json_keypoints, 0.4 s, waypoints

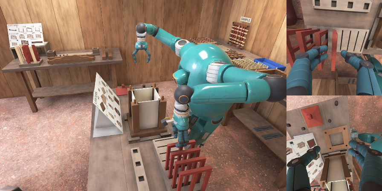R 357 -280 292, 0 1 -100, -99 15 0, 73, tips 0 -46 146, 12 45 146, -12 45 146. L 342 458 194, -1 0 -100, 1 -100 0, 33, tips 0 26 145, 12 -25 147, -12 -24 146. Base. Camera 599 964 766, -17 -83 -53, -98 20 -1
{"right": {"points": [357.0, -281.0, 411.7, 402.9, -287.3, 291.6, 310.8, -273.0, 291.8], "thumb": [0.0, -45.6, 145.6], "index": [11.5, 44.6, 146.3], "middle": [-11.5, 44.8, 146.2]}, "left": {"points": [342.5, 458.0, 313.8, 342.0, 431.7, 193.7, 341.2, 484.7, 193.9], "thumb": [0.0, 25.5, 145.3], "index": [11.5, -24.8, 146.5], "middle": [-11.5, -24.5, 146.3]}, "base": [0.0, 0.0, 0.000]}

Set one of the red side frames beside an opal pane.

{"right": {"points": [356.9, -281.1, 411.9, 403.0, -287.4, 291.8, 310.4, -273.1, 292.0], "thumb": [0.0, -45.9, 145.1], "index": [11.5, 45.0, 146.3], "middle": [-11.5, 45.2, 145.9]}, "left": {"points": [341.9, 458.0, 294.5, 341.2, 438.4, 174.5, 340.6, 478.0, 174.5], "thumb": [0.0, 18.5, 145.2], "index": [11.5, -16.3, 146.5], "middle": [-11.5, -17.7, 146.3]}, "base": [-0.1, 0.0, 0.000]}
